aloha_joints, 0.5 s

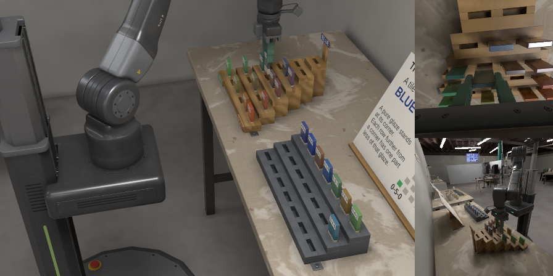R joints -37 48 70 0 62 37, 564 301 958, 0 0 -100, 1 -100 0, 35. Torso joints 487. Base. Camera 88 -1206 1802, 14 79 -59, 98 -20 -3
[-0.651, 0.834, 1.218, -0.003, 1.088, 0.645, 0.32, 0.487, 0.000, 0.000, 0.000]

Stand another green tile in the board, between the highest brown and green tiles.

[-0.649, 0.847, 1.226, -0.003, 1.066, 0.643, 0.00, 0.487, 0.000, 0.000, 0.000]
